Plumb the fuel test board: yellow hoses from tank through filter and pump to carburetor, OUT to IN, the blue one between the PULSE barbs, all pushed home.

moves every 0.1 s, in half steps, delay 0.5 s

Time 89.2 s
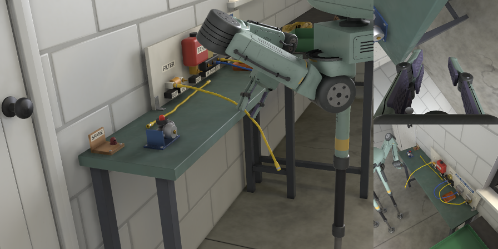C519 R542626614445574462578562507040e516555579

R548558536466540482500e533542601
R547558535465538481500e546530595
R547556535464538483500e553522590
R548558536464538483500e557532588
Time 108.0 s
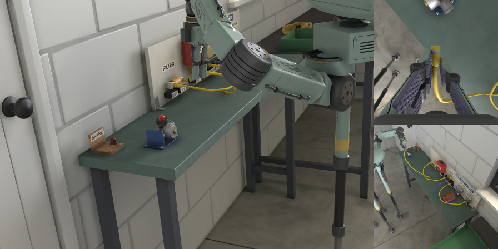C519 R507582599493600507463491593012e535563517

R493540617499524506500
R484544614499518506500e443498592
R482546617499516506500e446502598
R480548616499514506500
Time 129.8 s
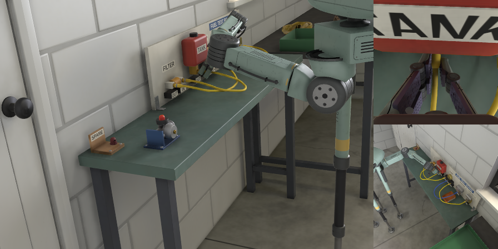C519 R510618727447581524542501591012e523577625

R507498497498500499520
hold
hold
hold
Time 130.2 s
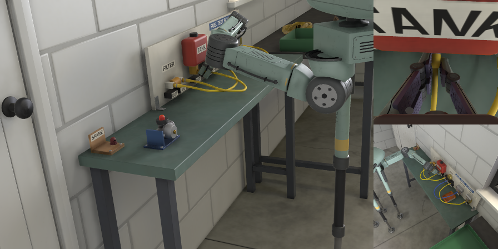C519 R510618727446580525542500591012e522576624

hold
hold
R503498499
R516484493
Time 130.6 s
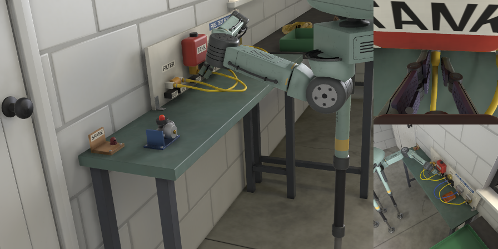C519 R511618727446581525542501591025e523576624

R532464486501500498540
R550440474499500497540
R565428464497500493540e511456490
R578420458495500488540e515452490
R581420458494500483540e516458493
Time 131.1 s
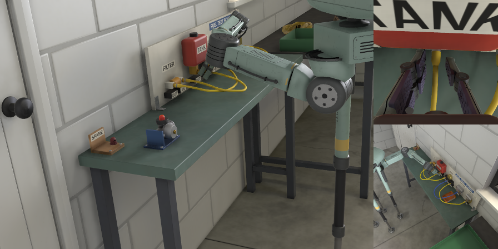C519 R511618726446581524542501591032e523575624

R581424458492500482540e517464499
R576430462493500484540e520466502
R560446470494500487540e518474501
R538462479496500491537
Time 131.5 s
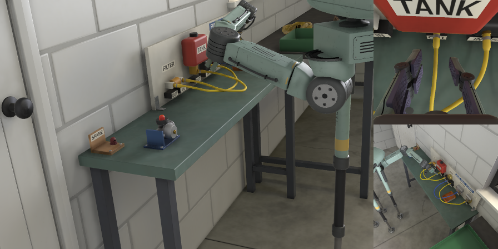C519 R521607721448582524543500590048e524569622

R521482489497500493500
hold
hold
hold
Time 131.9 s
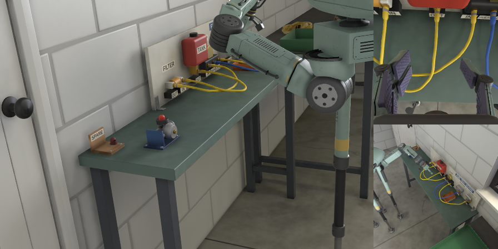C519 R540589712459589521543498590088e528560621

hold
hold
hold
hold
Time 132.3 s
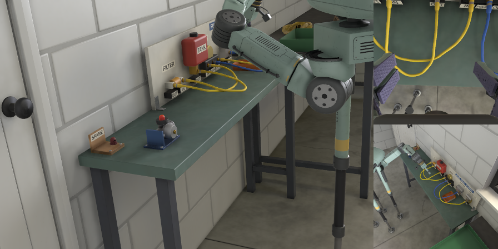C519 R544585710463591519543498590120e529559621

hold
hold
hold
hold
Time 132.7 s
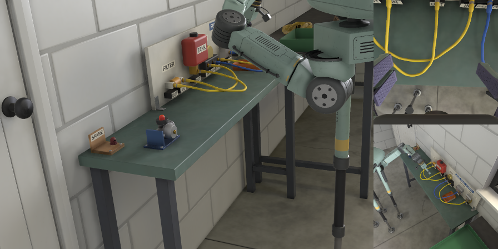C519 R544586710463591519543498590120e529559621

hold
hold
hold
hold
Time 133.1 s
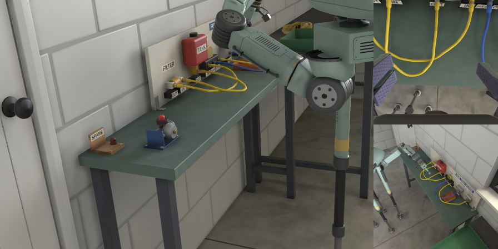C519 R544586710463591519543498590120e529559621

done
